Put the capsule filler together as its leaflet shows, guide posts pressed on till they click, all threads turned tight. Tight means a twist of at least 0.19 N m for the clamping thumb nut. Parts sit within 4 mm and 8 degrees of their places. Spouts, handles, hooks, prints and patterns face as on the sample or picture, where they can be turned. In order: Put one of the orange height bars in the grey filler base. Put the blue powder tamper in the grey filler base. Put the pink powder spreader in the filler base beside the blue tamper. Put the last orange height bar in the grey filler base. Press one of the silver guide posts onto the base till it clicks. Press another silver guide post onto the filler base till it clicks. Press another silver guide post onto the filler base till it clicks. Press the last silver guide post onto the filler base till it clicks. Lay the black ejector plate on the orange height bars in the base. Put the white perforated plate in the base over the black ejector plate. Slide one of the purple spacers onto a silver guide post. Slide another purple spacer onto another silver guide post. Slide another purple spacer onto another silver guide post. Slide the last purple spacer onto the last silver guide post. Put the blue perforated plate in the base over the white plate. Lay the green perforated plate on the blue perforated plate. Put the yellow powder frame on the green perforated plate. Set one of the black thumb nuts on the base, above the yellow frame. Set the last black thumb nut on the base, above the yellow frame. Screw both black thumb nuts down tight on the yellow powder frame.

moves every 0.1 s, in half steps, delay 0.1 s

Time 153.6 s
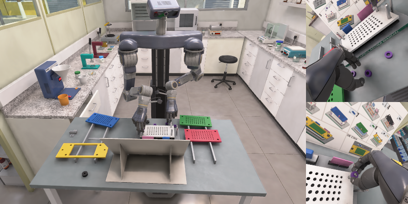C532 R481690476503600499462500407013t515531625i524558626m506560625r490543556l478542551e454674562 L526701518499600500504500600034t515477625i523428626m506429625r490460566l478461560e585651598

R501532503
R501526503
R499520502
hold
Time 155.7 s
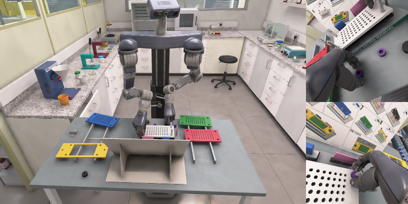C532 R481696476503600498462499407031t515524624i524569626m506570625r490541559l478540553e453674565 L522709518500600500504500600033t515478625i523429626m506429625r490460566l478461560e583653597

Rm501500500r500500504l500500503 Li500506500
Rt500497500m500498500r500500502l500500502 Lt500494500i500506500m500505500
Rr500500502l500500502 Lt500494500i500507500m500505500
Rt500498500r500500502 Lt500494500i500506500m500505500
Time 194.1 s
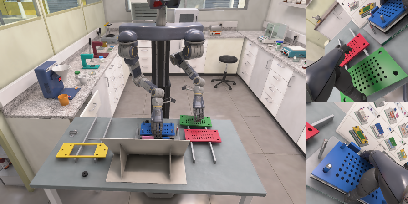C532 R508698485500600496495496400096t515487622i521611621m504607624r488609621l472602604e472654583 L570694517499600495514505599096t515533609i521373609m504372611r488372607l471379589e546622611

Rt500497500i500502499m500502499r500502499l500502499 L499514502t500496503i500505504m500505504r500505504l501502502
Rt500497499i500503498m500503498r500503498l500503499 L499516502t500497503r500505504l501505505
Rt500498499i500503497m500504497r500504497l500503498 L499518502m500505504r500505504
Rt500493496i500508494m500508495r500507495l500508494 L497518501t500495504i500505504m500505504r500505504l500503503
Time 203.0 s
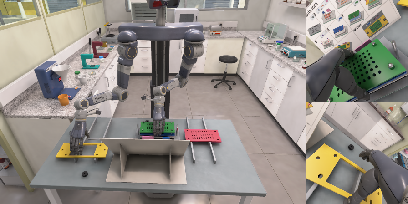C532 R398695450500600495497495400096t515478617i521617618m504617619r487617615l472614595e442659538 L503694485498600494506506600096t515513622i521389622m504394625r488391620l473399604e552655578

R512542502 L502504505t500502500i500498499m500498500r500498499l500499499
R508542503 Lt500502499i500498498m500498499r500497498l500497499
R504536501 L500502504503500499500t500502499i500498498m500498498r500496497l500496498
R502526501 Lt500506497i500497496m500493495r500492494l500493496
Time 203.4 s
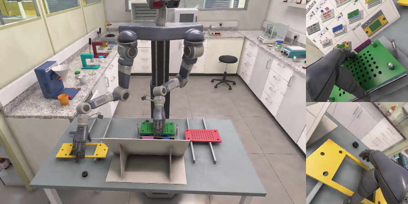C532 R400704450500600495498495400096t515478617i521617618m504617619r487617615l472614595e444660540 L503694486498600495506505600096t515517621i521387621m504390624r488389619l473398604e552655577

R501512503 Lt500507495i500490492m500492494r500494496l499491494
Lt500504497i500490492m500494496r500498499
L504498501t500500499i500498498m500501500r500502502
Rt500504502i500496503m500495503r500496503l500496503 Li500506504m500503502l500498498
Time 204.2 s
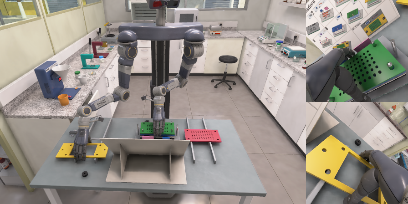C532 R400706450500600495498495400096t515482620i521612620m504611623r487612619l472610598e444660540 L502694486498600496506504600096t515521618i521385619m504386620r488385617l473391599e552655577

Rt500504502i500501499m500495502r500495503l500495503 Li500501500
Rt500501500i500500499m500495501r500495501l500495503 Ll500499499
R503502503t501500500i500500499r500494501
Ri500500499m500494500r500499500l500499501
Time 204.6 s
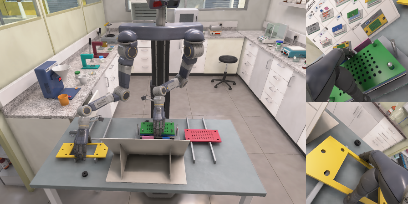C532 R400706450500600494498494400096t515482620i521613621m504605625r488606621l472604602e444660540 L503694486498600496506504600096t515520618i521386620m504386620r488385617l472388597e552655577

Rt500501500i500500499m500494500r500501500
Rt500503501i500496501m500499500r500499500l500498501
Rt499516504i500487505m500497501r500498501l500496502
Rt500530506i500480506m500493501r500496501
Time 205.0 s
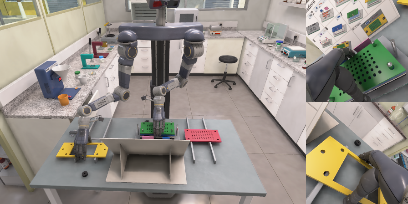C532 R400706450500600494498494400096t516482620i521611622m504603625r487605622l472601604e444660540 L503694486498600496506504600096t515520618i521386620m504386620r488385617l472388596e552655577

Rt500539505i500476506m500489501r500495501
Rt500536504m500487501
Rr500493502
Rt499534504m500486501r500492502
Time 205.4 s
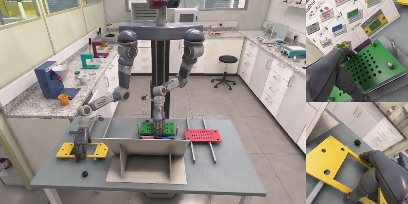C532 R400706450500600495498495400096t516487622i521610623m504604625r487606621l472599605e444660540 L503694486498600496506504600096t515520618i521386620m504386620r488385617l472388596e552655577

hold
hold
R503482503 L508480501
R509458505t497533503r501492502 L522464499500502500500
R524434511 L550466497500504500500
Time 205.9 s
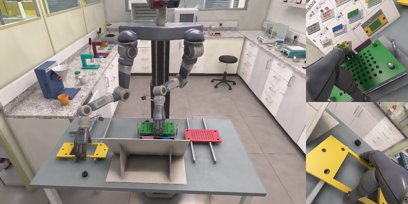C532 R400704450500600496498496400096t517486622i521610622m504605625r487606621l472599605e444660540 L504692485498600496506504600096t515520618i521386620m504386620r488385617l472388596e552655577

R543422522 L580476495500506500500
R560422533t495533503i500474507m501483501r501492502 L598482493502508501500
R570428536 L602486490502508501500
R578440537 L602486489501508498500
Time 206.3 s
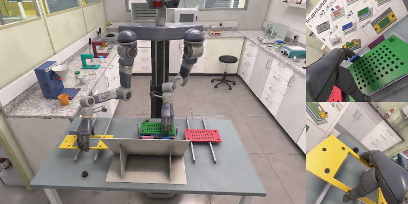C532 R410688455500600495498495400096t517486622i521612622m504606625r488608621l472599605e451662545 L521687484498600497511503599096t515520618i521386620m504386620r488385617l472388596e555653583

R585452535500500500500t494532503 L602486489501508498500
R592466534 L602486490501508498500
R596478533 L602486490501508498500e489508483
R600488530 L602486490503510499500e488514470
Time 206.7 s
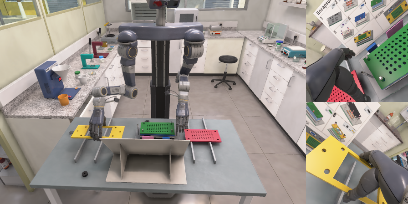C532 R428680463499600495498495400096t516486622i521612622m504606625r488608621l472599605e461662555 L543684481498600498517502598096t515520618i521386620m504386620r488385617l472388596e554653582

R598494528500502500500 L602486490503510499500e492520457
R598498528 L602486490501508498500
R600500528 L599486492501508498500
R600498528t495531503r501491502 L595486492503508499500
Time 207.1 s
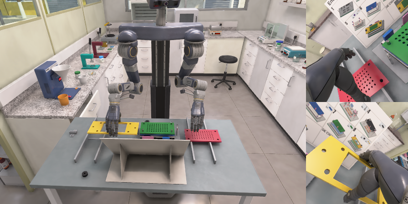C532 R450679469499600495497495400096t516486622i521612622m504606625r488608621l472599605e469660567 L565681479499600499524501597096t515520618i521386620m504386620r488385617l472388596e553658571

R598498528e519486547 L588488492503508499500
R598498528501500498500 L569490493500506500500
R598498530 L548492496500504500500
R598498530500500500500 L525496501
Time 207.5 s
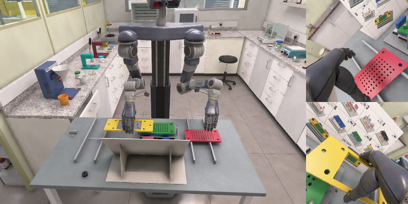C532 R472679475500600495496495400096t516486622i521612622m504606625r488608621l472599605e471657577 L582678477499600500529500596096t515520618i521386620m504386620r488385617l472388596e557661558

R596498529
R596498529t494530503r501490502e490500503
R597500527500502500500
R593502526
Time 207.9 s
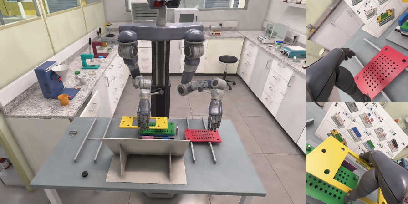C532 R494679481499600495496495400096t515486622i521612622m505606625r488608621l472599605e469657578 L584678477499600500530500595096t515520618i521386620m504386620r488385617l472388596e558661557

R583506524
R553520517
R526530510t496529503
R509520505
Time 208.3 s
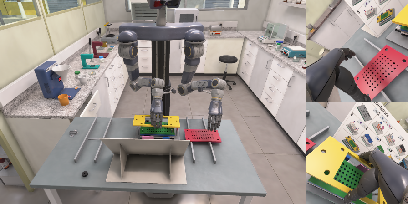C532 R509682485499600495495495400096t514486622i522612622m505606625r488608621l472599605e467658575 L585678477499600500530500596096t515520618i521386620m504386620r488385617l472388596e558661557

R500506504
hold
L499498502
hold
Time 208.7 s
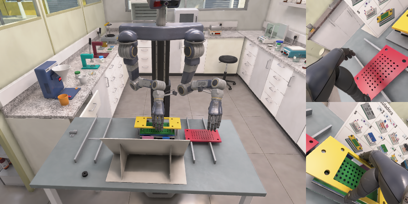C532 R510684485499600495495495400096t514486622i522612622m505606625r488608621l472599605e467658575 L584678477499600500530500596096t515520618i521386620m504386620r488385617l472388596e558661557

hold
R497496503t497528503i499473507r500490503 L497498503
hold
hold
Rt498528503r500488503
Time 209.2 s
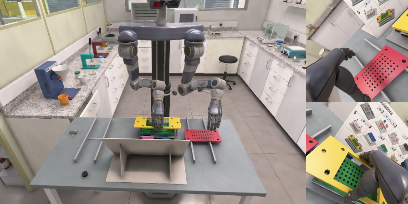C532 R510684485500600495495495400096t515486622i521612622m505606625r488608621l472599605e467658576 L584678477499600500530500596096t515520618i521386620m504386620r488385617l472388596e558661557

hold
hold
R497504501503500499500
R496508500505500498500
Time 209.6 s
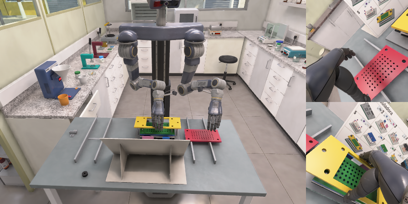C532 R510685485500600496495496400096t516486622i521612622m504606625r487607622l472599605e467658576 L584678477499600500530500596096t515520618i521386620m504386620r488385617l472388596e558661557

R496510500t495527503
R499508502
R501506503
R499506502
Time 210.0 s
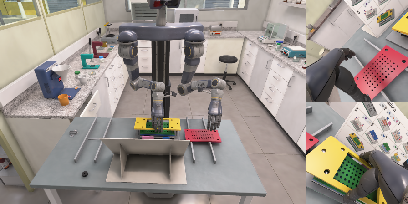C532 R509687485501600497495497400096t516486622i521612622m504606625r487607622l472599605e467658576 L584678477499600500530500596096t515520618i521386620m504386620r488385617l472388596e558661557

R499508502
R499508504
R499508504
R499510502
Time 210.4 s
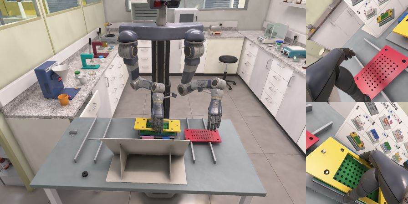C532 R509689485500600497495497400096t516486622i521611622m504606625r487607622l472599605e467657577 L584678477499600500530500596096t515520618i521386620m504386620r488385617l472388596e558661557

R499512502501500498500t494527503i500473507m501482501r501488503
R499514502
hold
hold
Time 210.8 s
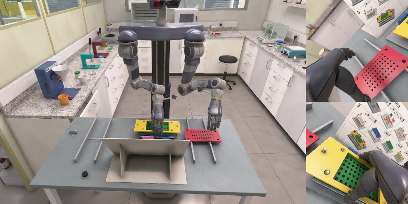C532 R509691485501600497495497400096t515486622i522611622m504606625r488607622l472599605e467657577 L584678477499600500530500596096t515520618i521386620m504386620r488385617l472388596e558661557

hold
R499498502500500500500
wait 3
R499498502500500500500
hold
hold
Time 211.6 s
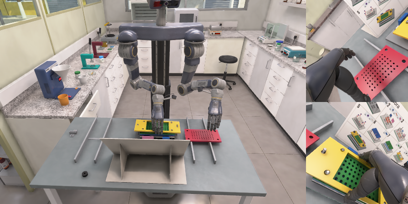C532 R509691485501600496495496400096t515484621i521611622m504605626r488607622l472599605e467657578 L584678477499600500530500596096t515520618i521386620m504386620r488385617l472388596e558661557

hold
Rt496518504i499481506m501487502r501491502
Rt499505501i500495502m500496500r500497501
Rt501500500i500501499m500501500r500501499l500501499
R499500504t501500500i500503498m500503499r500503498l500503498
Rt500498499i500506497m500504498r500504498l500504498
Rt500497499i500505497m500505497r500505498l500506497
Rt499493496i500508494m500509494r500508496l500510493
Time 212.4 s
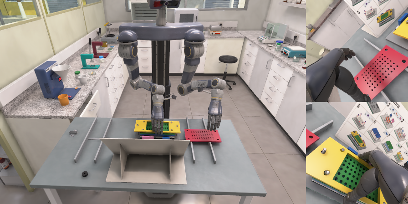C532 R509691485501600497496497400096t516482621i521613621m504609624r487610620l472603603e467657577 L584678477499600500530500596096t515520618i521386620m504386620r488385617l472388596e558661557

Rt500496497i500502498m500507496r500504497l500507495
Rt500499498i500499499m500502498
Rt500502500i500497501m500499501l500502499
hold
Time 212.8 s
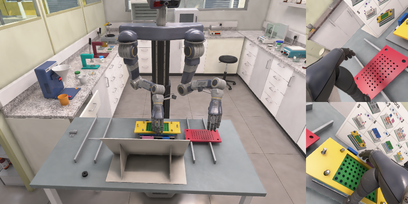C532 R509691485501600497495497400096t515479618i521615619m504615620r487615617l472612597e467657577 L584678477499600500530500596096t515520618i521386620m504386620r488385617l472388596e558661557

Ri500499501
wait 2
Ri500499500
hold
Lt500499501i499501501m500509502r500503501
Lt500497503i497504503m499532498r499523503l501511506
Lt500493504i495507503m501561477r500561488l503542510
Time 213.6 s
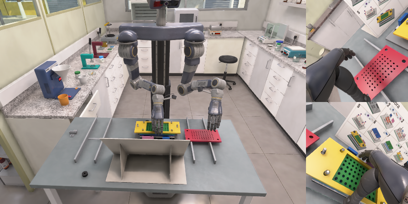C532 R509691485501600497495497400096t515479618i521614619m504615621r487615617l472612597e467657577 L584678477499600500530500596096t515520619i520387621m504397622r488391618l472390598e558661557

Lt500493504i495507503m502558462r502568462l506568488
Li497505502m500536459r502547451l506560460
Lm501513474r502517465l504532458
Lm501503492r501503486l501506473
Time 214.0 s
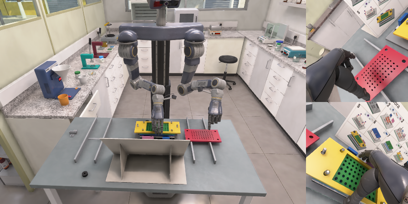C532 R509691485501600497495497400096t515479618i521614619m504615621r487615617l472612597e467657577 L584678477499600500530500596073t515513623i515394624m505455579r489459574l478462570e558661557

Lm501501496r501501496l501500493
R499496502 L495496502t500499500i500501500l501500498
R495478502502500501500 L485486507500502500500m500500497r500500498l501500498
R483462500 L469478516500504500500t500496501i500503501r500500496l500499497
